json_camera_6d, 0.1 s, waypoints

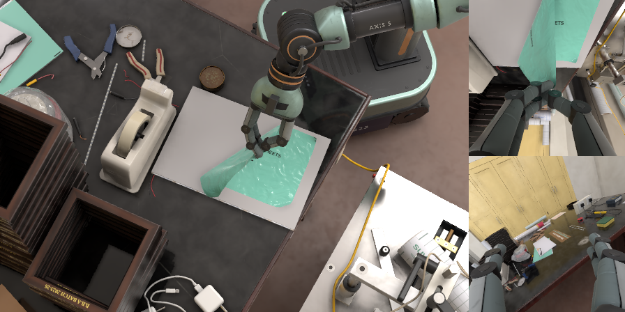R -243 -706 1493, -77 63 -14, -56 -54 63, 126, tips 0 -75 146, 12 74 147, -12 74 147. L 46 -15 1398, -25 75 61, 90 41 -14, 0, tips 0 -2 143, 12 2 145, -12 4 144. Camera 1453, 0 -33 -94
{"right": {"position": [-0.243, -0.706, 1.493], "rotation": [-0.318, -0.564, -0.762, -0.558, -0.538, 0.632], "gripper": 0.126, "thumb": [0.000, -0.075, 0.146], "index": [0.012, 0.074, 0.147], "middle": [-0.012, 0.074, 0.147]}, "left": {"position": [0.046, -0.015, 1.398], "rotation": [0.359, -0.510, 0.782, 0.899, 0.414, -0.142], "gripper": 0.000, "thumb": [0.000, -0.002, 0.143], "index": [0.012, 0.002, 0.145], "middle": [-0.012, 0.004, 0.144]}}

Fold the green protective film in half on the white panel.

{"right": {"position": [-0.243, -0.706, 1.493], "rotation": [-0.318, -0.565, -0.762, -0.558, -0.538, 0.632], "gripper": 0.126, "thumb": [0.000, -0.075, 0.146], "index": [0.012, 0.074, 0.147], "middle": [-0.012, 0.074, 0.147]}, "left": {"position": [0.065, -0.003, 1.390], "rotation": [0.341, -0.510, 0.790, 0.906, 0.404, -0.130], "gripper": 0.001, "thumb": [0.000, -0.026, 0.125], "index": [0.012, 0.023, 0.132], "middle": [-0.012, 0.022, 0.132]}}
